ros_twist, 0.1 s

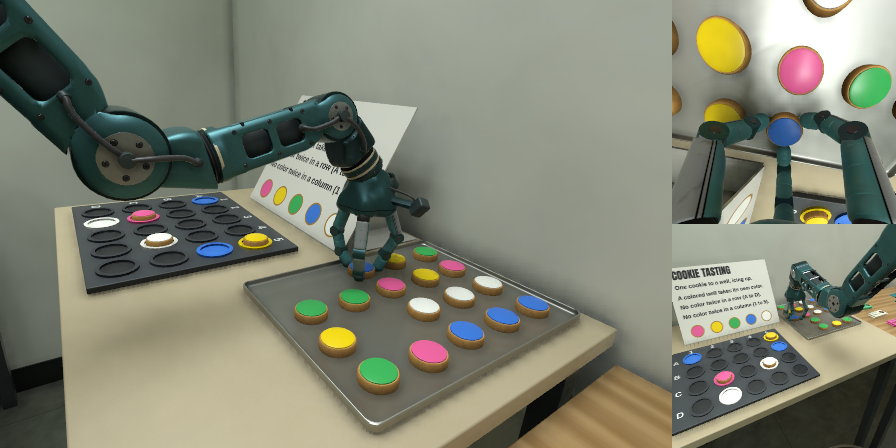R 595 -118 20, 0 0 -100, -90 43 0, 43, tips 0 -29 153, 26 15 152, -26 15 152. Base. Camera 140 -502 296, 67 66 -33, 72 -70 5

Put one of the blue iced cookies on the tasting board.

twist: {linear: {x: 0.000, y: 0.000, z: 0.024}, angular: {x: 0.00, y: 0.00, z: 0.00}}
gripper: {position: 0.026}
thumb: {thumb_x: 0.000, thumb_y: 0.029, thumb_z: -0.010}
index: {index_x: -0.041, index_y: -0.023, index_z: -0.018}
middle: {middle_x: 0.041, middle_y: -0.023, middle_z: -0.015}
cmd_vel: {linear: {x: 0.000, y: 0.000}, angular: {z: 0.00}}
